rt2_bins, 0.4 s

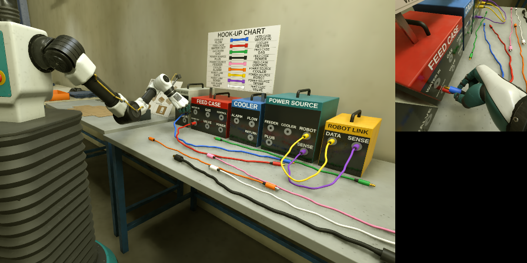R 565 -505 122, 56 -17 -81, -55 -81 -21, 3, tips 17 34 124, 16 59 126, 7 45 62, -10 44 55, -22 42 50. Base. Camera -706 -745 377, 95 13 -28, 14 -99 3

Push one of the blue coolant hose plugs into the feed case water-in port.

0 131 125 126 129 129 125 255 128 127 129 127 129 129 128 128 128 128 128 128 128 128 128 128 128 128
